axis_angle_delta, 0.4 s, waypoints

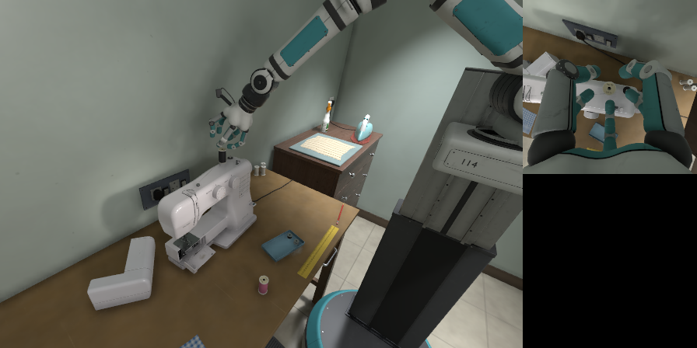R 271 -710 368, 16 -54 -82, -75 47 -46, 55, tips 0 -36 147, 34 -11 146, 21 28 146, -20 29 146, -34 -11 146. Camera 805 -138 676, -70 -51 -50, -62 78 7

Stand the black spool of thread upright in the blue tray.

position: 0.2 -0.4 -4.3; rotation: 0.47 -0.77 -0.44 0.1; gripper: 4.3; thumb: 0.0 0.3 -0.1; index: -0.1 0.0 0.0; middle: -0.1 -0.1 0.1; ring: 0.1 -0.2 0.1; little: 0.2 0.1 0.0
